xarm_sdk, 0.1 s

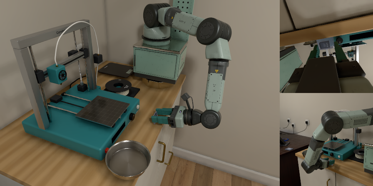R 373 110 37, 0 -97 -24, 100 -1 1, 49. Camera 1026 289 558, -79 -32 -52, -38 92 2
arm.set_servo_cartesian([372.6, 110.3, 36.5, 177.6, 75.8, 87.4])
arm.set_gripper_position(447)

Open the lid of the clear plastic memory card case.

arm.set_servo_cartesian([372.6, 107.1, 29.6, 174.6, 83.7, 84.6])
arm.set_gripper_position(389)
